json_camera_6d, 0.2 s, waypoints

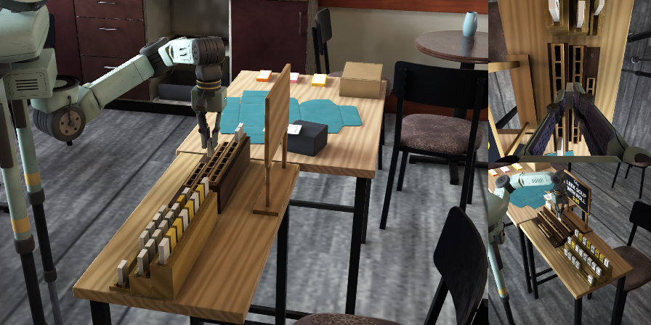R -91 -60 1708, 0 91 42, -97 -10 21, 11. Base. Camera 852, 0 -90 -43
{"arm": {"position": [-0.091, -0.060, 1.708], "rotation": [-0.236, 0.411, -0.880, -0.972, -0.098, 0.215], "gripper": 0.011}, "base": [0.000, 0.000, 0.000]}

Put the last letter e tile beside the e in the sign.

{"arm": {"position": [-0.069, -0.085, 1.751], "rotation": [-0.235, 0.415, -0.879, -0.972, -0.098, 0.214], "gripper": 0.009}, "base": [0.000, 0.000, 0.000]}
